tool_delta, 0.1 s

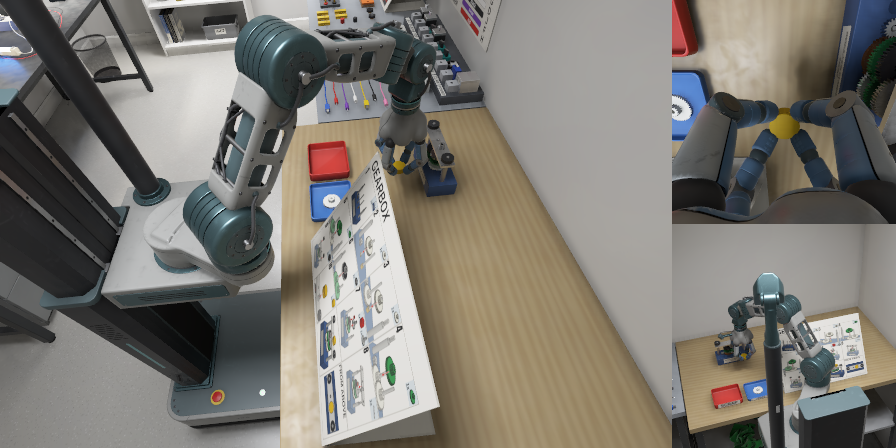R 121 607 637, 1 100 0, 77 -1 -64, 26, tips 0 -21 157, 22 0 157, 0 24 157, -23 0 157. Base. Camera 1553, -4 80 60, 100 5 0

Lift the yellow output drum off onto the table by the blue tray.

R472484538501500500485t500511495i485500493m500484493r515500493 B500500500
